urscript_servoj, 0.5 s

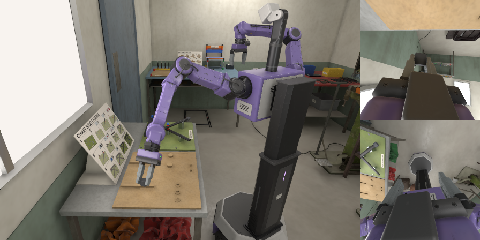R joints 151 24 72 99 2 -114 105, 357 -38 464, 0 0 -100, 0 -100 0, 94. L joints 143 55 -86 94 -5 -3 -118, -86 802 127, -48 49 -73, -71 -70 0, 29. Torso joints 778. Base. Camera -743 992 702, 80 -43 -41, -47 -88 1
servoj([2.6284, 0.4206, 1.2552, 1.7333, 0.0402, -1.9897, 1.8342]) # right
rq_move(0) # right
servoj([2.4953, 0.9557, -1.5062, 1.6322, -0.0876, -0.0520, -2.0519]) # left
rq_move(177) # left
set_torso([0.778])
set_base([0.000, 0.000, 0.0000])

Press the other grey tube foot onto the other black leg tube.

servoj([2.6312, 0.4172, 1.2567, 1.7316, 0.0433, -1.9900, 1.8364]) # right
servoj([2.5106, 0.9625, -1.5190, 1.6302, -0.0927, -0.0470, -2.0578]) # left
rq_move(253) # left
set_base([-0.008, 0.000, 0.1047])
